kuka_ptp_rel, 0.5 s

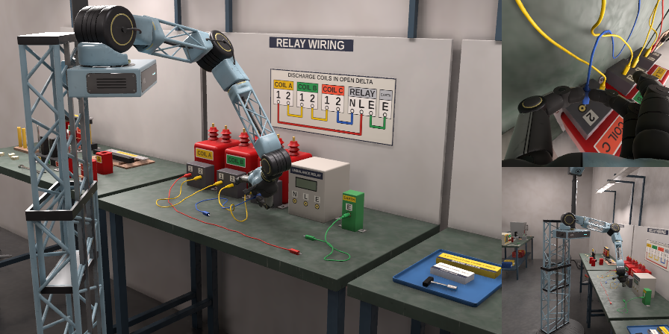R joints -56 96 -37 93 -57 -84 -6, 512 419 61, -23 71 -66, -54 48 70, 5, tips 0 -13 159, 30 91 177, 0 15 160, -30 92 177. Torso joints 925. Base. Camera 459 -1898 763, 1 97 -24, 100 -1 0

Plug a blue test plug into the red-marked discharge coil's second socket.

PTP_REL {A1 0.38, A2 0.68, A3 -2.13, A4 -4.36, A5 -5.33, A6 0.18, A7 4.53}
GRIP(0.0)
SET_index({index_x 0.0, index_y 1.8, index_z -0.4})
SET_ring({ring_x 0.0, ring_y 2.2, ring_z -0.9})
